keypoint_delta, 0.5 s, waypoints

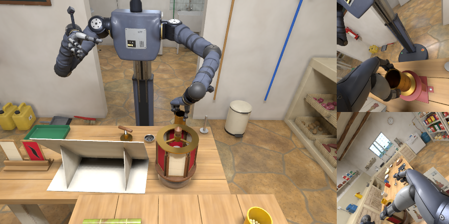R -314 258 836, 90 9 -42, -43 2 -90, 96, tips 15 -12 123, 21 106 124, 4 106 125, -13 107 122, -28 104 102. L 81 593 818, -1 100 0, 56 1 -83, 52, tips 13 -14 124, 24 -81 126, 6 -81 125, -10 -43 56, -22 -42 51. Camera 787, 2 57 82, 100 -3 0

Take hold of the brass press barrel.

R501500500 L500500500543500538463500462t501508500i500493500m500493500r500501500l501500500
